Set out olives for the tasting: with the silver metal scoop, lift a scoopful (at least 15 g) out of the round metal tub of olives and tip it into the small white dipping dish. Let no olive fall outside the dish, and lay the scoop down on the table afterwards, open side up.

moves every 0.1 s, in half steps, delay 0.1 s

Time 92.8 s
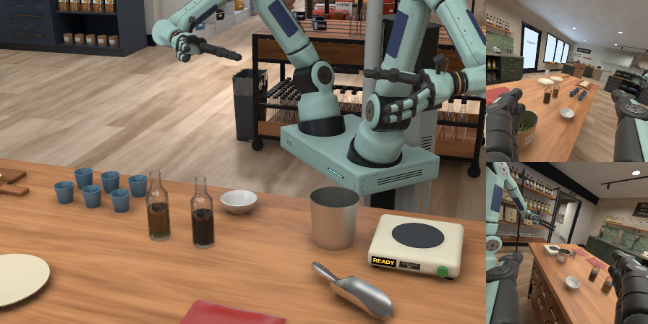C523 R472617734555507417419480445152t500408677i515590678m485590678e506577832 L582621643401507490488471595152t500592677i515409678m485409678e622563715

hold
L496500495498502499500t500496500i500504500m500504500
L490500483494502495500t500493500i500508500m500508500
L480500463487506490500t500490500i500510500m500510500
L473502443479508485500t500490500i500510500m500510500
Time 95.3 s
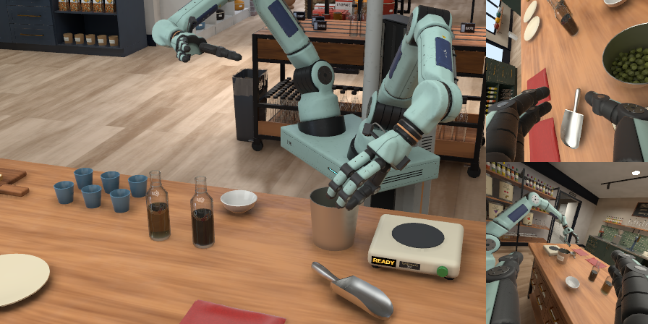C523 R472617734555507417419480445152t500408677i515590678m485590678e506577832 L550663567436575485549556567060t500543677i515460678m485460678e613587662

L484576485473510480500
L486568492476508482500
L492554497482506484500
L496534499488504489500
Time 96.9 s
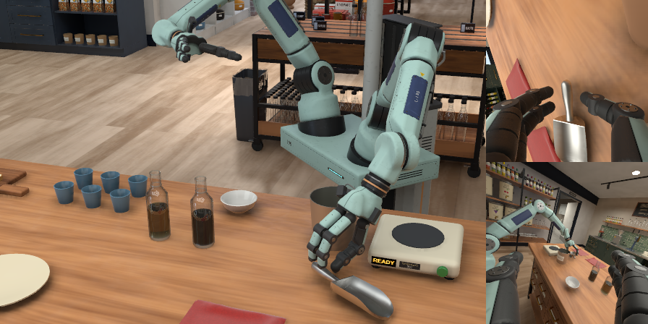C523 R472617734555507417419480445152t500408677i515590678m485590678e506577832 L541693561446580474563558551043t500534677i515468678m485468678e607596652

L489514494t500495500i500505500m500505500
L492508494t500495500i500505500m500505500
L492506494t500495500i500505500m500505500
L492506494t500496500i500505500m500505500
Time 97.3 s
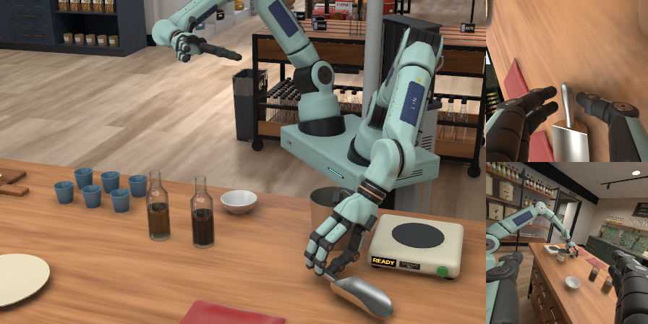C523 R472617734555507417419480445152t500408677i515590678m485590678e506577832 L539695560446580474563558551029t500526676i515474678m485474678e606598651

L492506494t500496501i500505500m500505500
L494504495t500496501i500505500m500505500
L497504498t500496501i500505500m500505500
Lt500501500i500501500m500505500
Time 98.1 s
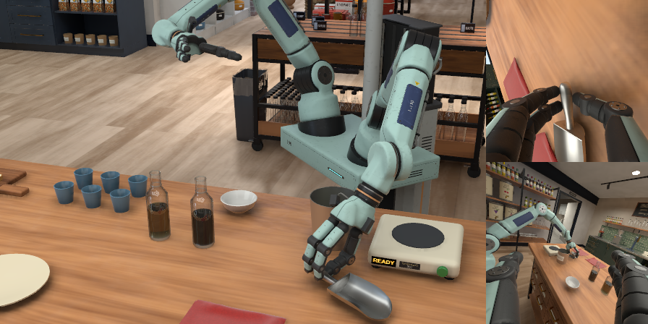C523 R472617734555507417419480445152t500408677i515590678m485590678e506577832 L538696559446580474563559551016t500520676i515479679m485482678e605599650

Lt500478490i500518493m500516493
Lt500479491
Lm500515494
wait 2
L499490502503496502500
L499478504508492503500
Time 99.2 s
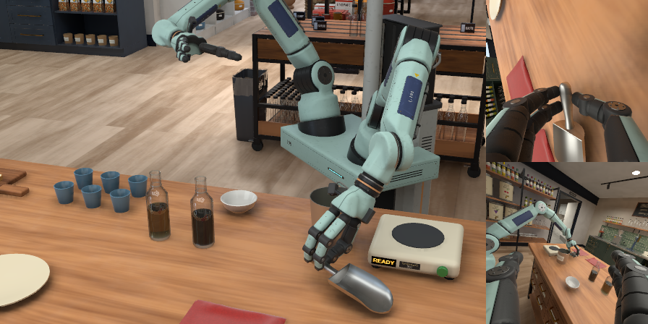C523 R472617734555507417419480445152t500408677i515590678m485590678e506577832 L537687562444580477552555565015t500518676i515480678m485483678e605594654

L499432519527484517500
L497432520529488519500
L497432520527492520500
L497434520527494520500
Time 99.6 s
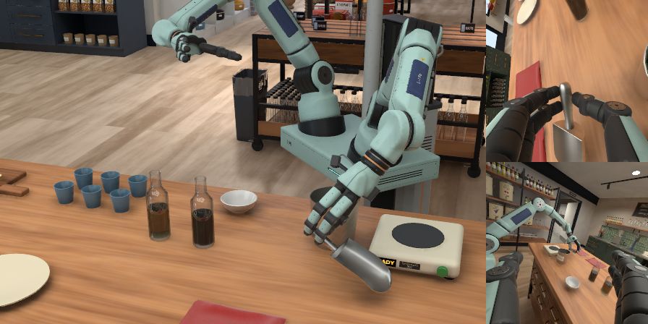C523 R472617734555507417419480445152t500408677i515590678m485590678e506577832 L536672566435575486537546581015t500518676i515480678m485483678e607592656

L496434519529496521500
L496436519529498524500
L496440519529502524500
L496442519528504523500
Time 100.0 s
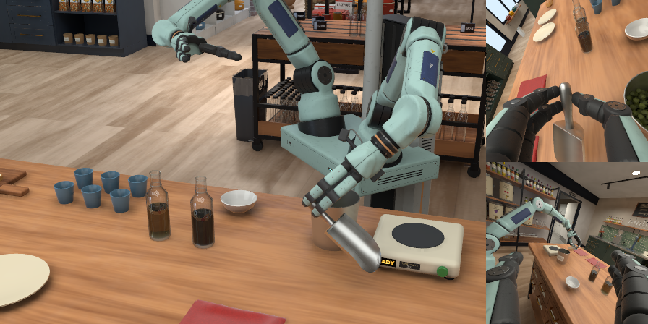C523 R472617734555507417419480445152t500408677i515590678m485590678e506577832 L535658571424565499527534590015t500518676i515480678m485483678e610593655

L494442518528506523500
L493444520529508521500
L494448518529512521500
L492450517529512521500
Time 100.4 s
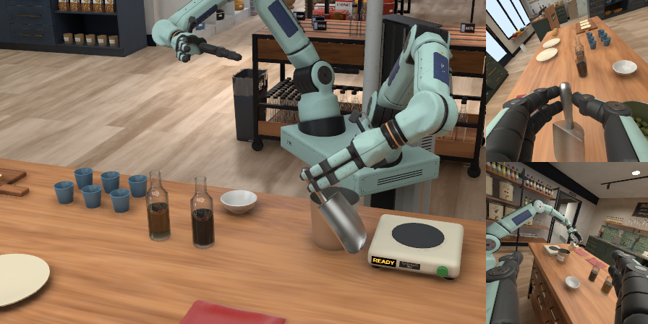C523 R472617734555507417419480445152t500408677i515590678m485590678e506577832 L534645575415550515527518594015t500518676i515480678m485483678e611598650

L492454517529512521500
L491454518527514520500
L491456518529516519500
L494456518529516519500
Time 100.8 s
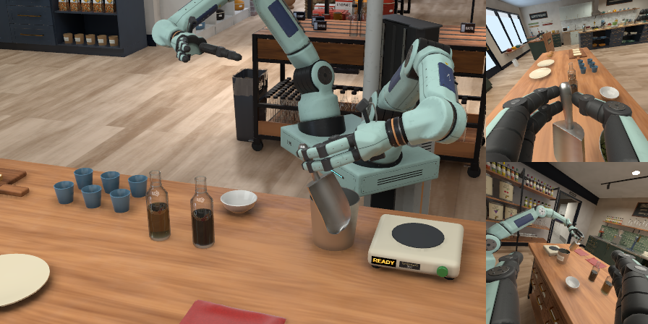C523 R472617734555507417419480445152t500408677i515590678m485590678e506577832 L532634580411532532535503594015t500518676i515480678m485483678e610607644

L497460520528518516500
L501462523528518516500
L504468525528518516500
L510472527529518514500
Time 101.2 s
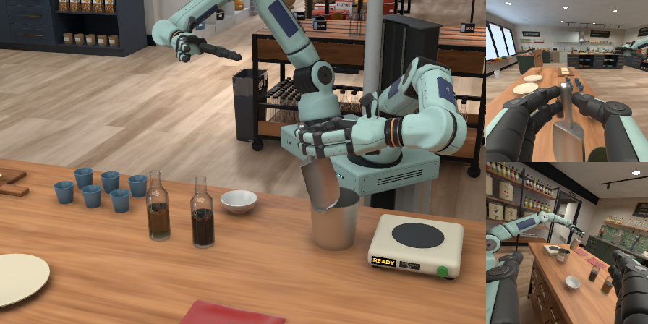C523 R472617734555507417419480445152t500408677i515590678m485590678e506577832 L532625584413513548546489588015t500518676i515480678m485483678e608616638

L520486527529520514500
L527500525529520514500
L529514521529520511500
L530522517528522509500
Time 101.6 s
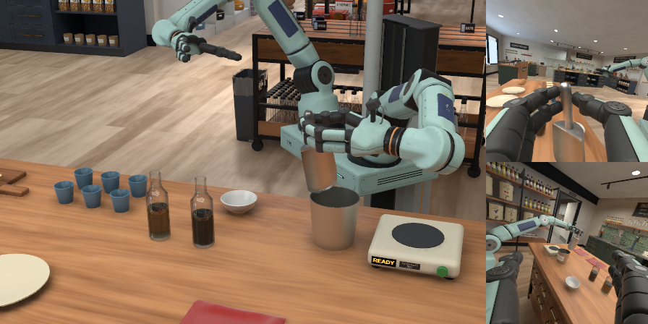C523 R472617734555507417419480445152t500408677i515590678m485590678e506577832 L536622590420493560560476577015t500518676i515480678m485482678e610623635

L526522512526520509500e519564477
L521522508521518508500e520562480
L515518506515514506500e511548488
L509512504509508502500e506530492
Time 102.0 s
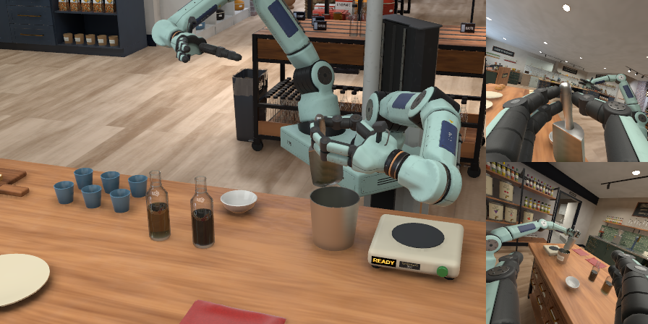C523 R472617734555507417419480445152t500408677i515590678m485590678e506577832 L542627593430477567571468563015t500518676i515480678m485482678e614635631

L502504504504504501500
hold
hold
L500500500
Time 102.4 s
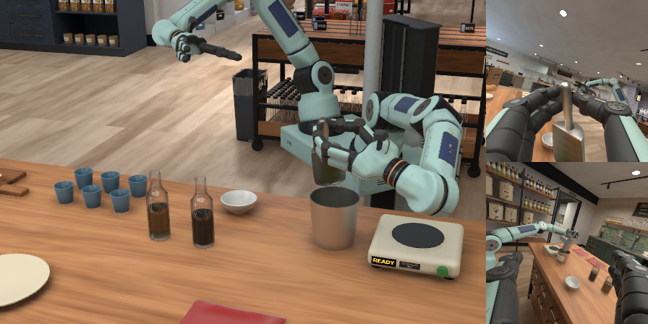C523 R472617734555507417419480445152t500408677i515590678m485590678e506577832 L543628593432474568573467560015t500518676i515480678m485482678e614637631

hold
L500502500
L501512498504500498500
L502526491508498496500
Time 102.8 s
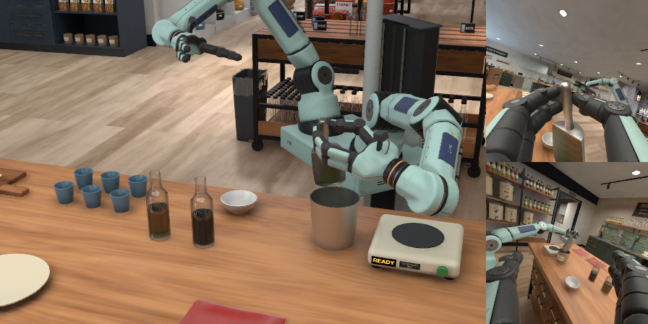C523 R472617734555507417419480445152t500408677i515590678m485590678e506577832 L543629593432474568573466560015t500518676i515480678m485482678e614637631

L504542485514498495500
L506554482516496495500
L509564482519496494500
L510562483520496497500
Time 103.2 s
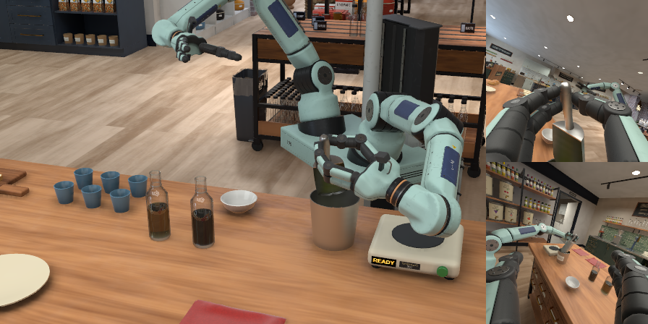C523 R472617734555507417419480445152t500408677i515590678m485590678e506577832 L544640589429469563570456557015t500518676i515480678m485482678e616643630

L508556489514496498500
L508544493508498499500
L505526496500500500500
L502514497494502501500
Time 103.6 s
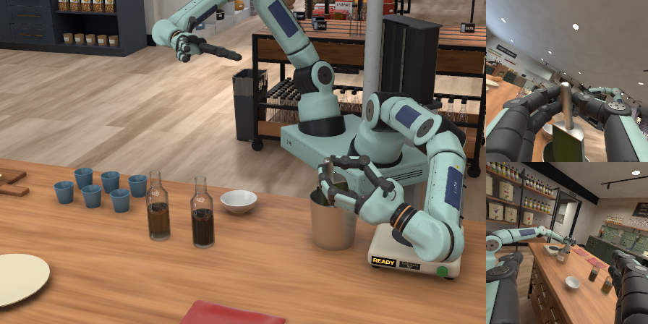C523 R472617734555507417419480445152t500408677i515590678m485590678e506577832 L546649587428465560569452555015t500518676i515480678m485482678e617650629

L501508498491502498500
L502506501490502500500
L502502504489502502500i500517494m500516493
L502502507486502502500
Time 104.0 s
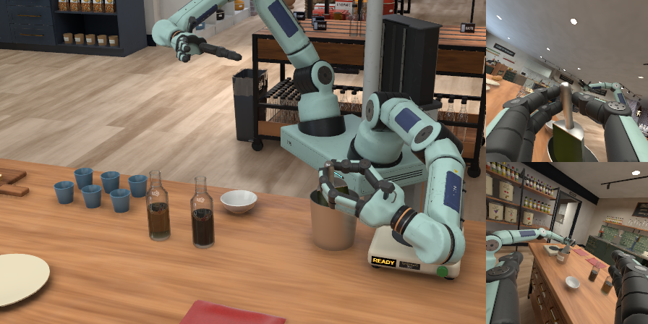C523 R472617734555507417419480445152t500408677i515590678m485590678e506577832 L546651587429469563570457557015t500518676i515480678m485482678e615654628

L504500511482504504500
L506496515478504506500
L505492524472504507500
L507488535466506509500
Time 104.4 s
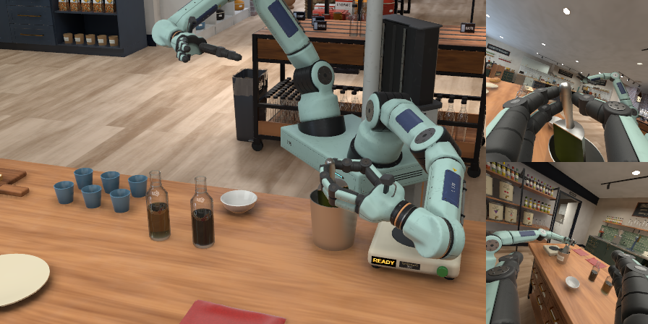C523 R472617734555507417419480445152t500408677i515590678m485590678e506577832 L547650591432476569573469561015t500518676i515480678m485483678e616654628

L508488543463506510500
L510492547462504511500
L512494551462504511500
L512498551460504510500
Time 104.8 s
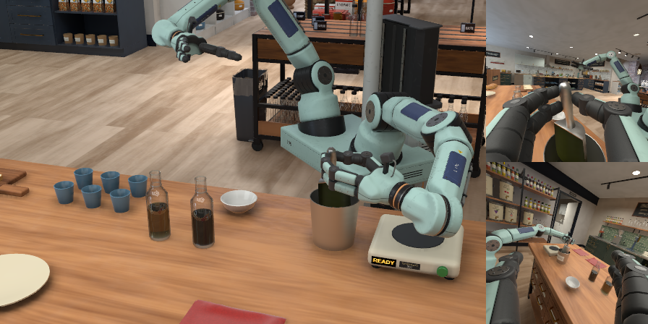C523 R472617734555507417419480445152t500408677i515590678m485590678e506577832 L549648601435490576576492564015t500518676i515479678m485483678e624642631

L512504551460502510500
L510510550461502509500
L510514550461502509500
L509518549460502507500
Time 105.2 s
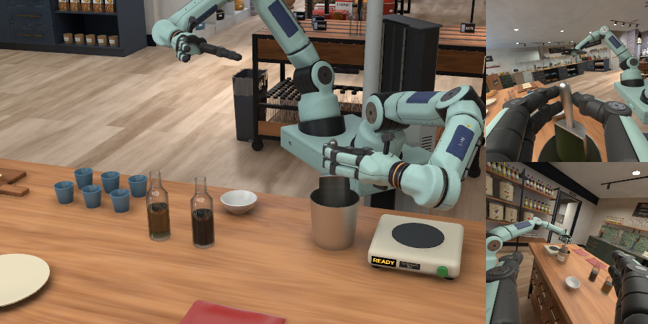C523 R472617734555507417419480445152t500408677i515590678m485590678e506577832 L551648612437506577577515562015t500518676i515479678m485483677e633628637

L507516548459500505500
L505512546459500502500
L502508541464500501500
L502502534470500500500
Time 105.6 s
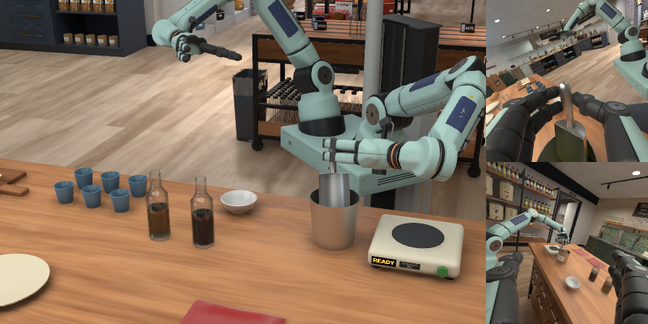C523 R472617734555507417419480445152t500408677i515590678m485590678e506577832 L552651622436525573576533556015t500518676i515479678m485483677e638612646

L502496524477500501500
L500492520483500500500
L500488517487500500500
L501486516487500500500
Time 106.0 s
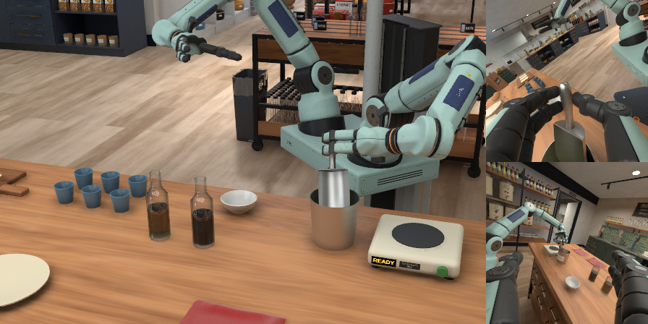C523 R472617734555507417419480445152t500408677i515590678m485590678e506577832 L552650626436535569576540551015t500518676i515479678m485483677e639603653

L502488514487500500500
L501488518487502500500
L501488526482500501500
L501488536474500501500
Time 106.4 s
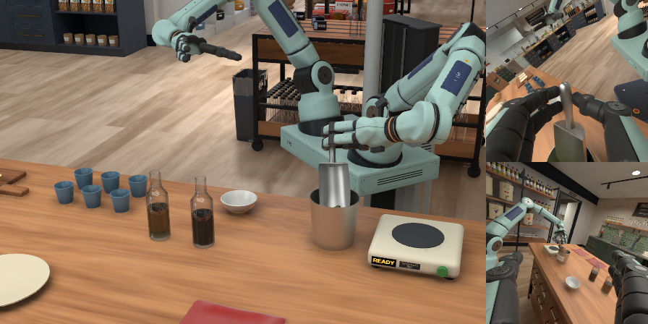C523 R472617734555507417419480445152t500408677i515590678m485590678e506577832 L552648630436542565576546546015t500518676i515479678m485483677e638594660

L502492544470500500500
L502496544470500500500
L503502540472500501500
L502506531476502502500
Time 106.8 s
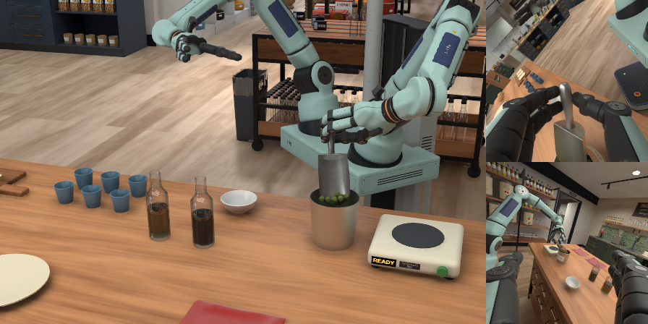C523 R472617734555507417419480445152t500408677i515590678m485590678e506577832 L553647639435554554576555535015t500518676i515479678m485483677e631578678

L500506527480502500500
L501508526480502500500
L501510526478500499500
L501514526476500499500e412468569
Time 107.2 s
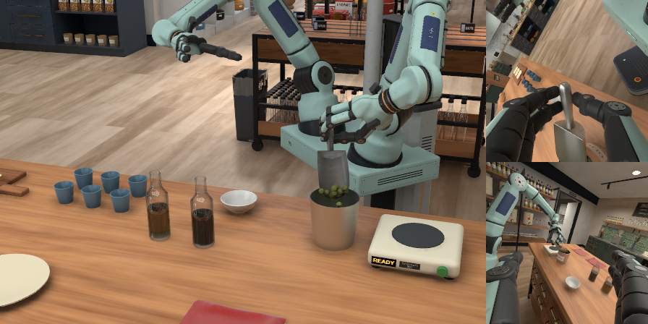C523 R472617734555507417419480445152t500408677i515590678m485590678e506577832 L553650645435562545576560526015t500518676i515479678m485483677e613568692

L501518526472502501500e433476567
L503522527469502502500e449480569
L503524527469500502500e458484571
L501520518474500501500e474490555
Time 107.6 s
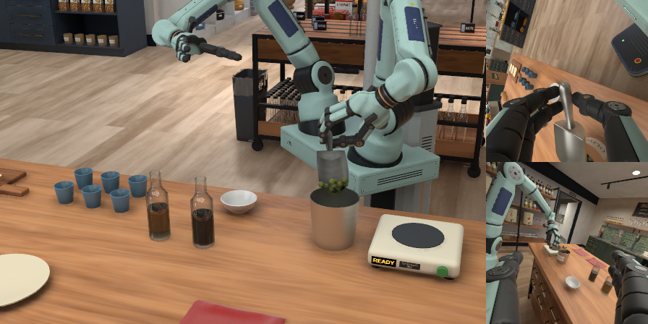C523 R472617734555507417419480445152t500408677i515590678m485590678e506577832 L553655650435570530575565511015t500518676i515479678m485483677e601564707

L503514510483500500500e488494536
L502508504491500498500
hold
hold
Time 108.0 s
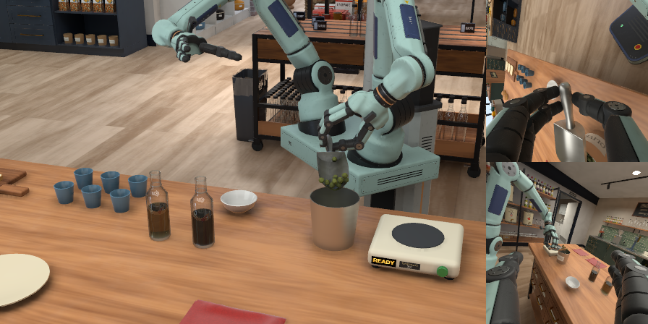C523 R472617734555507417419480445152t500408677i515590678m485590678e506577832 L553657651435572525575566506015t500518676i515479678m485483677e599563712

hold
L501500498499500502500
hold
hold
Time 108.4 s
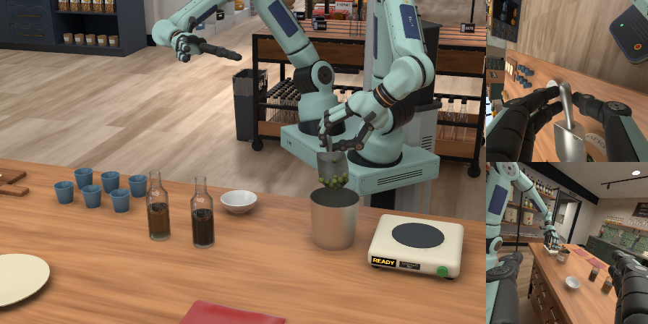C523 R472617734555507417419480445152t500408677i515590678m485590678e506577832 L553657651435572524575566506015t500518676i515479678m485483677e599563711

hold
hold
hold
hold
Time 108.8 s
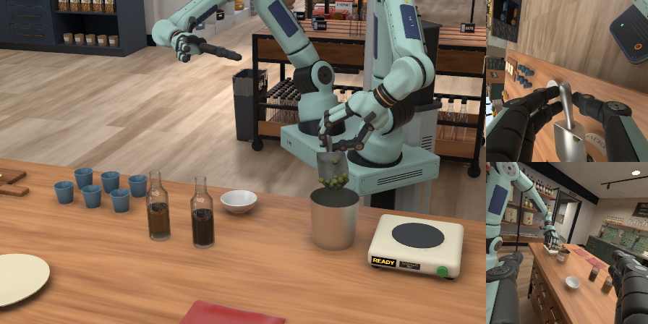C523 R472617734555507417419480445152t500408677i515590678m485590678e506577832 L553657651435572524575566506015t500518676i515479678m485483677e599563711

hold
hold
hold
hold
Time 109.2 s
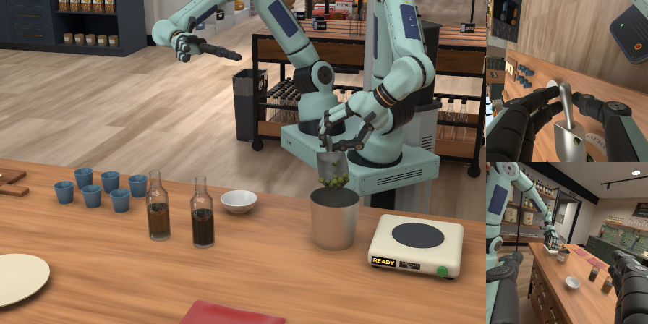C523 R472617734555507417419480445152t500408677i515590678m485590678e506577832 L553657651435572524575566506015t500518676i515479678m485483677e599563711

hold
hold
hold
hold
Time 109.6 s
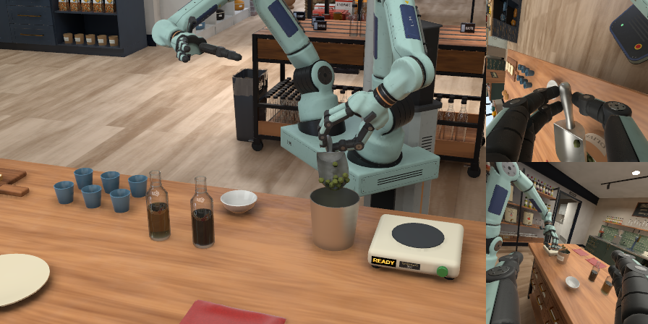C523 R472617734555507417419480445152t500408677i515590678m485590678e506577832 L553657651435572524575566506015t500518676i515479678m485483677e599563711

hold
hold
hold
hold
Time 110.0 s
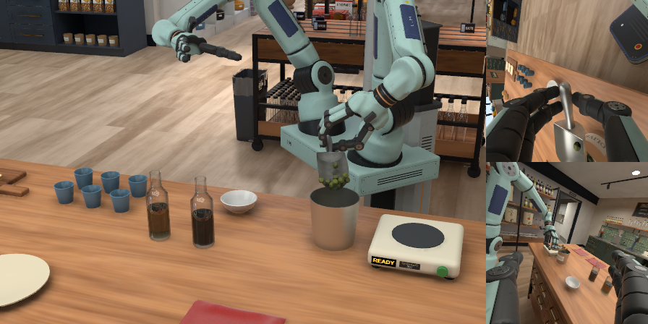C523 R472617734555507417419480445152t500408677i515590678m485590678e506577832 L553657651435572524575566506015t500518676i515479678m485483677e599563711

hold
hold
hold
hold
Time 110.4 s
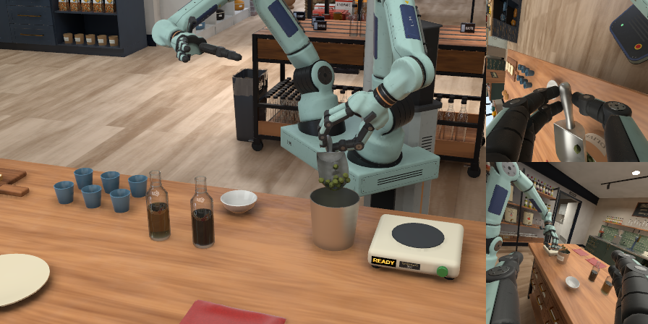C523 R472617734555507417419480445152t500408677i515590678m485590678e506577832 L553657651435572524575566506015t500518676i515479678m485483677e599563711

hold
hold
hold
hold
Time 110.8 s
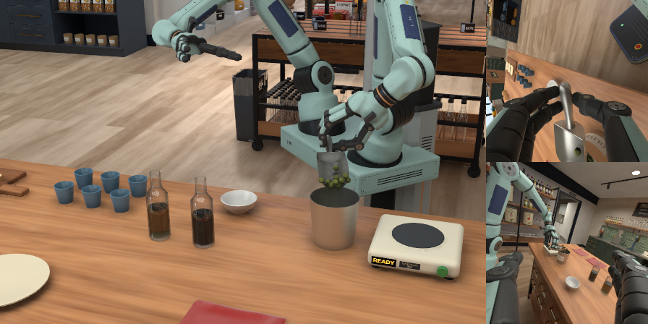C523 R472617734555507417419480445152t500408677i515590678m485590678e506577832 L553657651435572524575566506015t500518676i515479678m485483677e599563711

hold
hold
hold
hold
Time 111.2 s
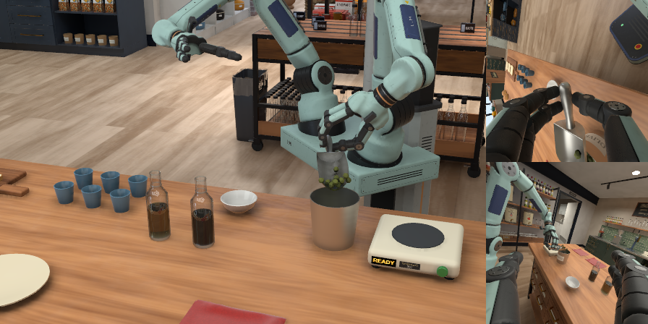C523 R472617734555507417419480445152t500408677i515590678m485590678e506577832 L553657651435572524575566506015t500518676i515479678m485483677e599563711

hold
hold
hold
hold
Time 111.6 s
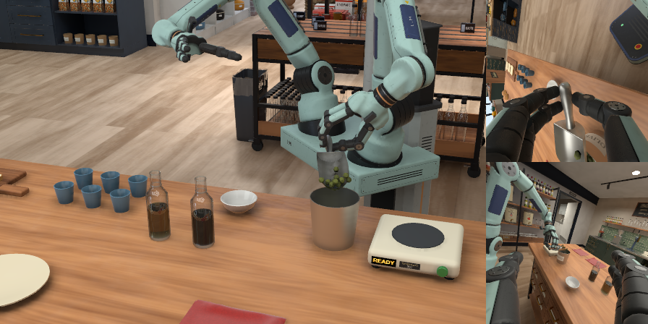C523 R472617734555507417419480445152t500408677i515590678m485590678e506577832 L553657651435572524575566506015t500518676i515479678m485483677e599563711

Le513498502
Le524498501
L499498502e526498499
Le523498499
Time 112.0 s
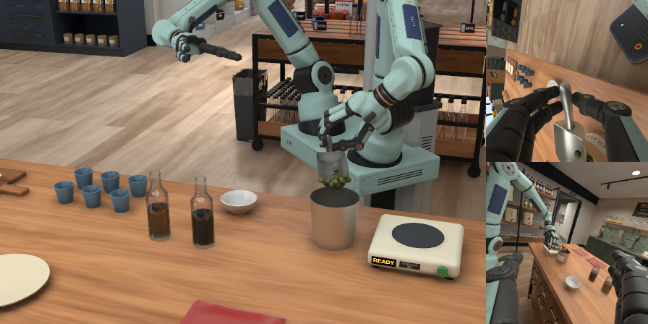C523 R472617734555507417419480445152t500408677i515590678m485590678e506577832 L553657651435572524575566506015t500518676i515479678m485483677e603563711

Le523500499
Le521500498
Le520500500
Le520500500
